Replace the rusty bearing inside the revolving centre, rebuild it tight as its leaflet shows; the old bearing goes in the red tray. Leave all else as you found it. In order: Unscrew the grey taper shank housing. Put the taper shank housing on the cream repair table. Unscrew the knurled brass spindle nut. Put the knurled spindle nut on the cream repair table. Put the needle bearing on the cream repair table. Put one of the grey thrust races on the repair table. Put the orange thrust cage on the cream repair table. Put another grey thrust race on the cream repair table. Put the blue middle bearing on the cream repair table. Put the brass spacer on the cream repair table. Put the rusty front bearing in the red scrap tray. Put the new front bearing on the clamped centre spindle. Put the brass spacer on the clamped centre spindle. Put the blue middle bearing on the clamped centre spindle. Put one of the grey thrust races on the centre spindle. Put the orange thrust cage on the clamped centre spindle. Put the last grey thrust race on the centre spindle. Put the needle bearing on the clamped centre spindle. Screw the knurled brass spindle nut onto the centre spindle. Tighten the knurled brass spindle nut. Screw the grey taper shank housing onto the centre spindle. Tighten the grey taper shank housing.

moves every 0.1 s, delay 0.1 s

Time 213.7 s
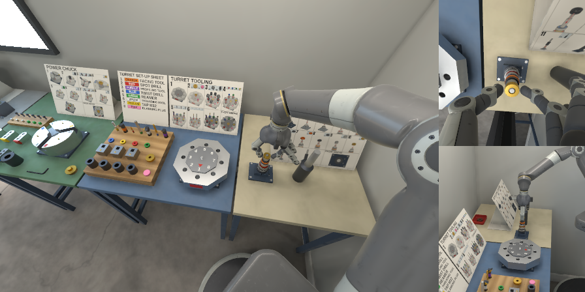C552 R554654358500600500600500500034t500470676i530617663m500528678r470619662e572538273 E546552

R500500500500449500500i500504497
R500500500500448500500r500504496e515506501
R500500500500448500500
R500500500500449501500
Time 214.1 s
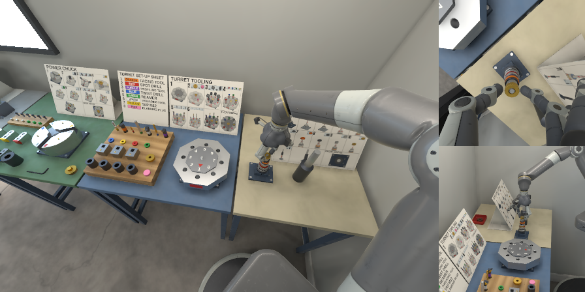C552 R554654358500600500570500571035t500470676i530625657m500528678r470621660e578539274 E546552

R499500500500449500500r500503497
R500500500500448500500
R500500499500448500500e516508502
R500500500500449500500r500503497
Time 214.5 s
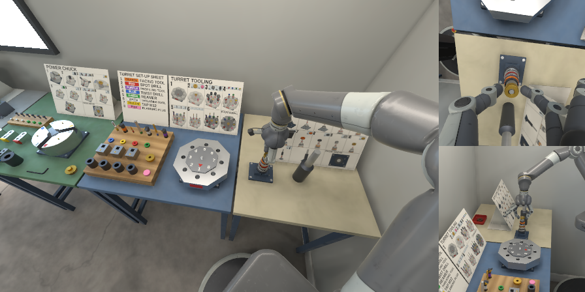C552 R554654358500600500498500600035t500470676i530625657m500528678r470620661e583542274 E546552

R500500500500449500500
R500500500500449500500r500503497
R500500499500450500500r500503497e517511503
R500500499500460500500r500503497
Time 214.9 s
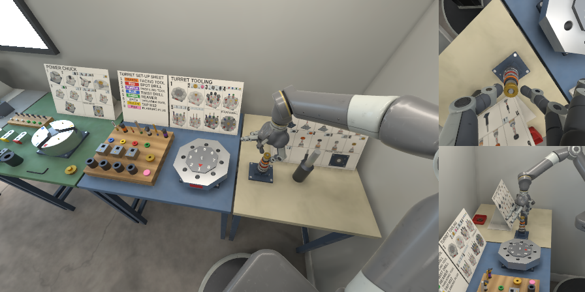C552 R554654358500600500428500569035t500470676i530625657m500528678r470619662e590545275 E546552

R500500500500480500500r500503497
Rr500503497
hold
hold
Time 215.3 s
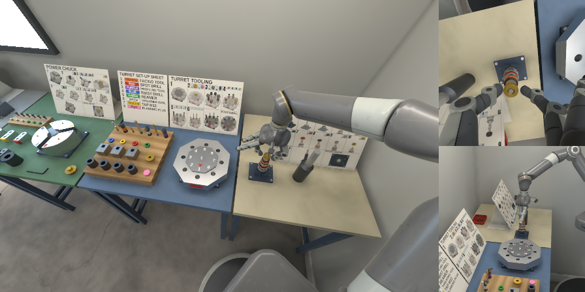C552 R554654358500600500408500538035t500470676i530625657m500528678r470617664e594547275 E546552

R501500500t500506500m500494500r500509492
R501501500r500509492
Rt500506500m500494500
Rt500500499m500494500
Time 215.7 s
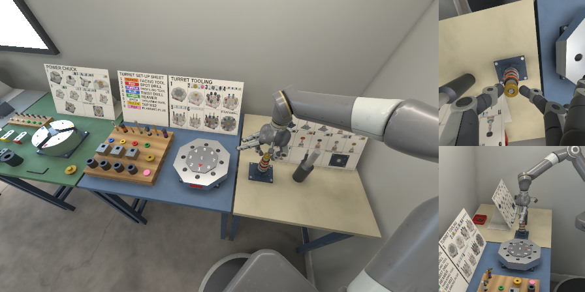C552 R554654358500600500408500539028t500473676i530625657m500524678r470619662e594547275 E546552

Rt500513496i500498501m500481493r500503497
Rt500525490i500495504m500464482r500499500
Rt500535483i500493506m500452470r500496503
Ri500492506m500453471r500495504
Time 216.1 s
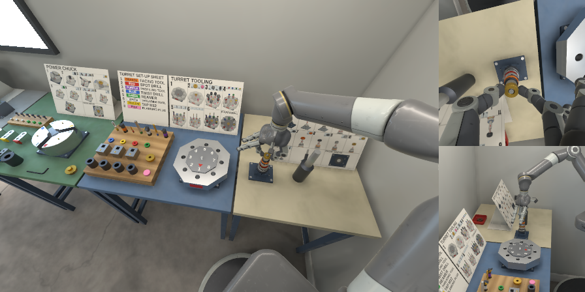C552 R554654358500600500408500539023t500475676i530621660m500521678r470616664e594547275 E546552

Rt500534483i500492506m500452471r500496503
R500499500500503500500t500533484i500492506r500497502
R500499500500519500500i500492505e497499501
R500500500500538500500i500492505r500499500
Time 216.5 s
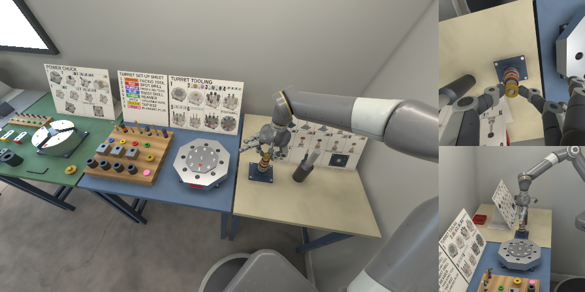C552 R554654358499600500410499544022t500476675i530612667m500521678r470608670e593547275 E546552

R500500500500546500500i500492505r500501499
R500499500499547500500i500492505
R500499500499547500500i500492504e489494500
R500500500500547499500
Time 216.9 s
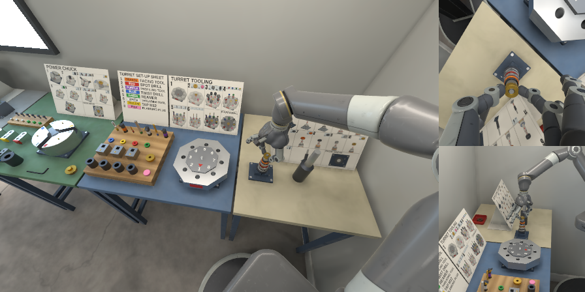C552 R554654358499600500459500591022t500476675i530602673m500521678r470604673e589545275 E546552

R501500500500547499500
R501499500500547500500i500496501r500504497
R501500500500547500500e491495498
R501500499500547500500
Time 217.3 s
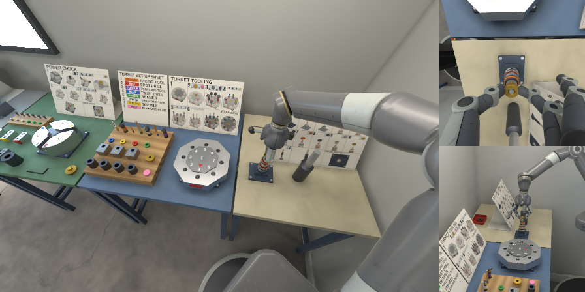C552 R554655358500600500530500596022t500476675i530595676m500521678r470603674e583542274 E546552

R501499499500547500500
R500500499500546500500
R500500499500542500500
R500499499500537500500
